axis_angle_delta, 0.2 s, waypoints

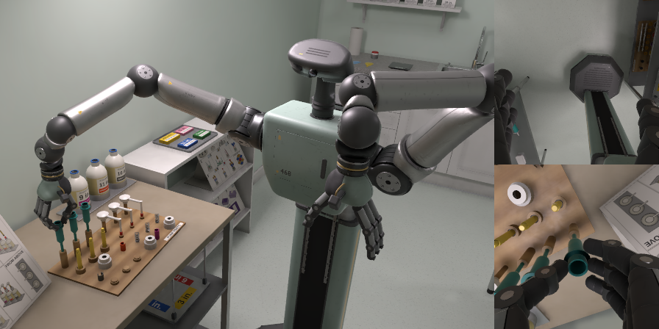R 551 -586 179, 4 -1 -100, 98 -19 4, 18, tips 0 -17 144, 23 16 146, 0 18 147, -23 16 146. L 425 233 420, 0 0 -100, 0 -100 0, 126, tips 0 76 145, 23 -74 147, 0 -74 147, -23 -74 147. Base. Camera 1174 481 940, -75 -49 -44, -56 82 5

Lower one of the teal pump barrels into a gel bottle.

right position: 0.0 0.0 1.9; rotation: 0.95 -0.30 -0.04 0.4; gripper: 0.4; thumb: 0.0 0.3 -0.1; index: 0.0 0.0 0.0; middle: 0.0 -0.4 -0.1; ring: 0.0 0.0 0.0
left position: 0.0 0.0 0.0; rotation: -0.67 -0.74 0.00 0.1
base: 0.0 0.0 0.0
